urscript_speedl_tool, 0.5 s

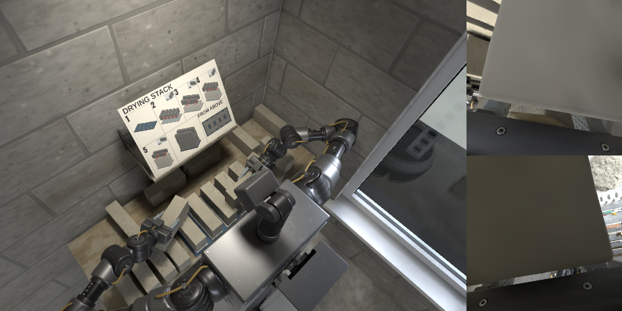R 119 1161 634, -62 55 -56, 68 0 -74, 60. L -195 1145 457, 36 55 76, -90 0 43, 60. Base. Camera 2068, 5 83 56, 100 -5 0

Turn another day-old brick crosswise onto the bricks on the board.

speedl(in_tool([0.029, 0.003, 0.019, 0.00, 0.00, 0.00]), a=5) # right
rq_move(140) # right
speedl(in_tool([-0.075, -0.174, 0.119, 0.49, 0.00, 0.32]), a=5) # left
rq_move(139) # left
set_base([0.000, 0.000, 0.000])
